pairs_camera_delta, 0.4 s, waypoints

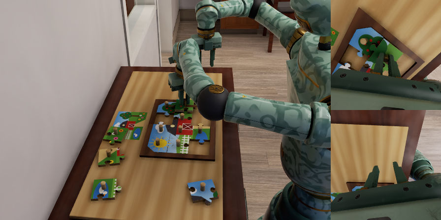R 161 -186 1359, 5 82 57, 99 -12 8, 38. L 70 -34 1243, 1 75 66, 96 -20 21, 13. Base. Camera 1655, -5 -82 -57

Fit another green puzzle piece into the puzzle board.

R: position x=+0 y=+0 z=+0 | L: position x=-1 y=+5 z=+4 rotation rx=-0.1 ry=+0.3 rz=-0.5 grip=-13
